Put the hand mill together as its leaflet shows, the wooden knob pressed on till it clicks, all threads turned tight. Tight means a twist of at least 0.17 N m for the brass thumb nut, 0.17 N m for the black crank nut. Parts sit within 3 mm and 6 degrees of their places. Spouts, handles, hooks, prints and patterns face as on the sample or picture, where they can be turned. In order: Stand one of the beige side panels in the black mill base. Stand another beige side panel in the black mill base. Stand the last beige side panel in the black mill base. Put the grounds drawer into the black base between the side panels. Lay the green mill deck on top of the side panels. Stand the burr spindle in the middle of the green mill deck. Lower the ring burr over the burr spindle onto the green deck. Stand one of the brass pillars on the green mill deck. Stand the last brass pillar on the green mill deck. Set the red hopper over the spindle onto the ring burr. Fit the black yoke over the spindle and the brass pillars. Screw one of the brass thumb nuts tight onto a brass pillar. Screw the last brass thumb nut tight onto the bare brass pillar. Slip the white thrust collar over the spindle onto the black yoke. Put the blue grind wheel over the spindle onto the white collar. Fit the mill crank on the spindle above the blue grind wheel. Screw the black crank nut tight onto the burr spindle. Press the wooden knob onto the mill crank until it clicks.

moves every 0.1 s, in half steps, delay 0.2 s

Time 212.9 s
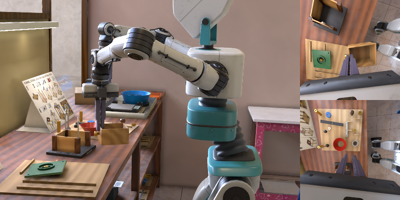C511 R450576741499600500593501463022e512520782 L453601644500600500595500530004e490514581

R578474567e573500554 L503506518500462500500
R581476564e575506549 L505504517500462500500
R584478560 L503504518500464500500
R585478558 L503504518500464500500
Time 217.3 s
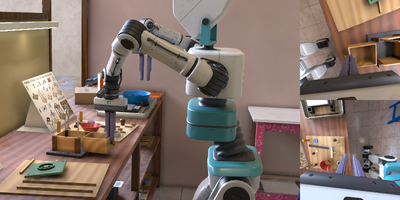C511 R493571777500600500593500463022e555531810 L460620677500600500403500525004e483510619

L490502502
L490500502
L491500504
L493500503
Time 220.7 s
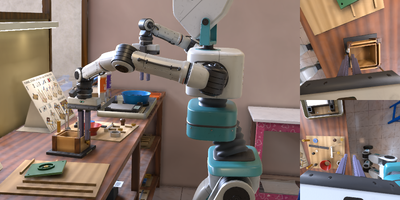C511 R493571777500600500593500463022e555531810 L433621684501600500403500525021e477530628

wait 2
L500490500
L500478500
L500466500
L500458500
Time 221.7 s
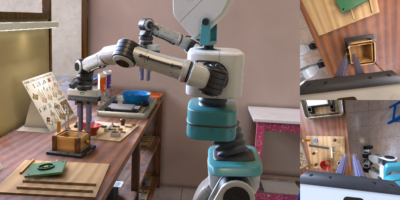C511 R493571777500600500593500463022e555531810 L433612684500600500403500525022e478526627

hold
hold
B501500500
B510500500
B525500500
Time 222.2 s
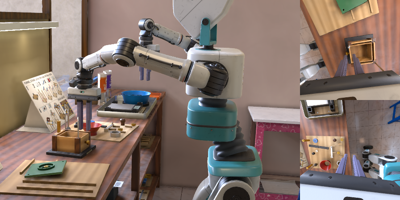C511 R493571777500600500593500463022e555531810 L433611684500600500403500525022e478525627

B540500500
B548500500
B548500500
B541500501
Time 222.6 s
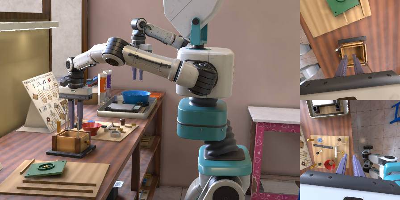C511 R481571779500600500593500463022e546531811 L420611685500600500403500525022e468525628

B527500501
B511500502
B500500512
B497500529
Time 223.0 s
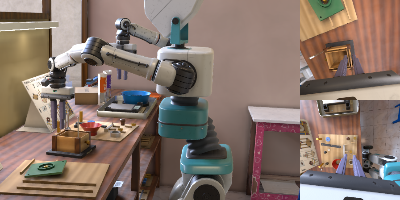C511 R465572781500600500593500463022e527531813 L405612687501600500403501525022e451525630

L498500496 B499500541
R495500498 B500500540
B500500526
hold
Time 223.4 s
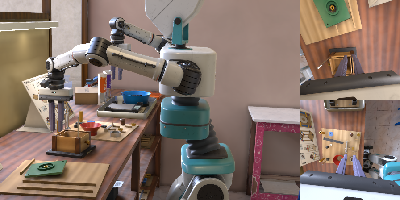C511 R458571774500600500595500470022e517531811 L405611676500600500402500518022e455525623

R503500503 L502500506
hold
L500500500
hold
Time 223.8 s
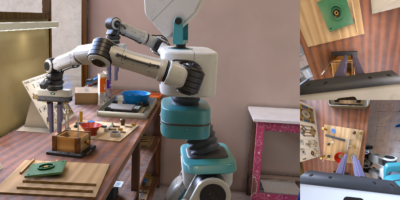C511 R454571770500600500597500475022e511531810 L405611670500600501401500513022e457525619

hold
hold
L500486500500504500540
L499470498500508500540
L500462489502516499540
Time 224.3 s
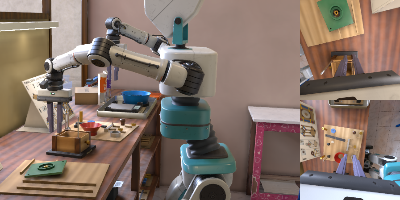C511 R454571770500600500597500475022e511531810 L405611670501600500401500514022e457525619

L501464478502524499540
L502480462501530497540
L502496454503536497527
L503508449503536497500
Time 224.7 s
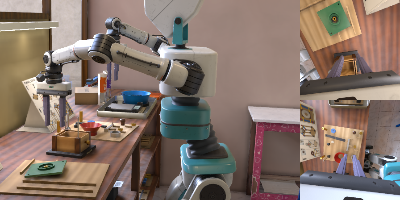C511 R454571770500600500597500475022e511531810 L405603667501600501404500528061e458522616

L504508446501536497500
L503508449501536497500
L503506449503536497500
L502508447503536497500
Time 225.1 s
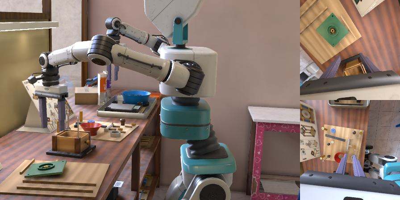C511 R454571770500600500597500475022e511531810 L406604657503600502413502550079e459522606

L502508447501536497500
L503508449501536497500
L504506448501536497500
L504506446501536497500
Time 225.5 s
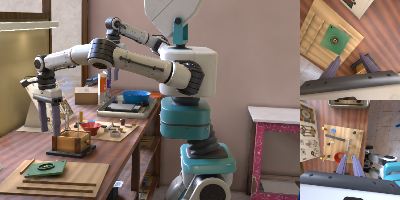C511 R454571770500600500597500475022e511531810 L406606644506600503433502574079e460524597

L502506447501536497500
L502508447501536497500
L502508447501536497500
L503514449503536497500
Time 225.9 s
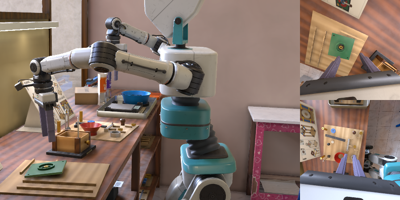C511 R454571770500600500597500475022e511531810 L407608633509600502456502590079e462526590

L503524455503536497500
L501544467501532497500
L500556478499526498500
L501552491499518498500
